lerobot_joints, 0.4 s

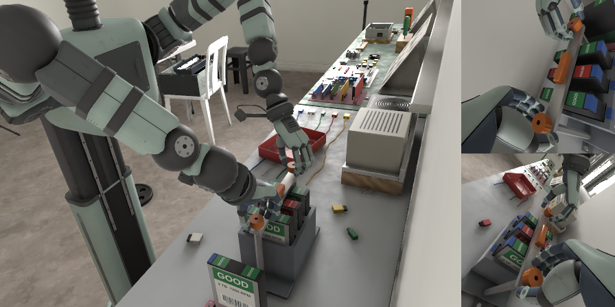R joints 123 23 21 98 -7 -23 -80, 506 -110 188, -2 0 -100, 25 97 0, 36, tips 13 14 105, 18 62 105, 4 63 105, -11 62 103. L joints 126 19 31 113 16 14 -36, 505 85 190, -1 0 -100, -86 50 1, 36, tips 12 -16 104, 18 -64 105, 4 -65 105, -11 -63 103. Torso joints 817. Base. Camera 758 -570 650, -46 73 -51, 87 48 -11
{"right_j1.pos": 122.5, "right_j2.pos": 22.9, "right_j3.pos": 21.4, "right_j4.pos": 97.6, "right_j5.pos": -7.2, "right_j6.pos": -23.3, "right_j7.pos": -80.2, "right_grip.pos": 44, "right_thumb_x.pos": 13.1, "right_thumb_y.pos": 14.5, "right_thumb_z.pos": 104.6, "right_index_x.pos": 17.7, "right_index_y.pos": 62.4, "right_index_z.pos": 105.0, "right_middle_x.pos": 3.9, "right_middle_y.pos": 63.1, "right_middle_z.pos": 105.2, "right_ring_x.pos": -10.6, "right_ring_y.pos": 62.5, "right_ring_z.pos": 102.6, "left_j1.pos": 125.5, "left_j2.pos": 19.0, "left_j3.pos": 31.4, "left_j4.pos": 113.3, "left_j5.pos": 15.8, "left_j6.pos": 14.2, "left_j7.pos": -36.2, "left_grip.pos": 44, "left_thumb_x.pos": 12.2, "left_thumb_y.pos": -16.1, "left_thumb_z.pos": 104.3, "left_index_x.pos": 17.8, "left_index_y.pos": -63.7, "left_index_z.pos": 105.4, "left_middle_x.pos": 3.7, "left_middle_y.pos": -64.7, "left_middle_z.pos": 105.3, "left_ring_x.pos": -10.7, "left_ring_y.pos": -62.8, "left_ring_z.pos": 102.5, "t1.pos": 817.3, "forward.pos": 0.0, "left.pos": 0.0, "turn_left.pos": 0.0}

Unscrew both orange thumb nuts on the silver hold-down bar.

{"right_j1.pos": 127.4, "right_j2.pos": 20.2, "right_j3.pos": 27.2, "right_j4.pos": 114.0, "right_j5.pos": 13.8, "right_j6.pos": 14.0, "right_j7.pos": -35.1, "right_grip.pos": 44, "right_thumb_x.pos": 12.4, "right_thumb_y.pos": 15.1, "right_thumb_z.pos": 104.6, "right_index_x.pos": 18.0, "right_index_y.pos": 62.7, "right_index_z.pos": 104.9, "right_middle_x.pos": 3.9, "right_middle_y.pos": 62.5, "right_middle_z.pos": 105.2, "right_ring_x.pos": -10.6, "right_ring_y.pos": 63.4, "right_ring_z.pos": 102.5, "left_j1.pos": 121.0, "left_j2.pos": 21.0, "left_j3.pos": 25.3, "left_j4.pos": 96.2, "left_j5.pos": -4.9, "left_j6.pos": -24.4, "left_j7.pos": -82.0, "left_grip.pos": 43, "left_thumb_x.pos": 11.9, "left_thumb_y.pos": -15.5, "left_thumb_z.pos": 104.3, "left_index_x.pos": 17.7, "left_index_y.pos": -64.2, "left_index_z.pos": 105.4, "left_middle_x.pos": 3.7, "left_middle_y.pos": -63.6, "left_middle_z.pos": 105.3, "left_ring_x.pos": -10.6, "left_ring_y.pos": -63.6, "left_ring_z.pos": 102.5, "t1.pos": 816.7, "forward.pos": -0.2, "left.pos": 0.0, "turn_left.pos": 0.0}
